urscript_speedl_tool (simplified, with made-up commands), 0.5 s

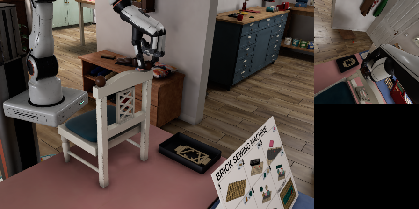R -17 313 978, 1 100 -1, 100 -1 -9, 1, tips 4 50 177, 38 81 179, 9 63 105, -14 57 94, -30 56 84. Base. Camera 1460, 2 44 90, 100 -5 0

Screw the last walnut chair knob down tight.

speedl(in_tool([0.000, 0.000, 0.000, 0.00, 0.00, 0.00]), a=5)
rq_move(255)
set_thumb([0.023, -0.009, -0.002])
set_index([-0.024, 0.010, 0.000])
set_middle([0.000, 0.000, 0.000])
set_ring([0.000, 0.000, 0.000])
set_little([0.000, 0.000, 0.000])
set_base([0.000, 0.000, 0.000])
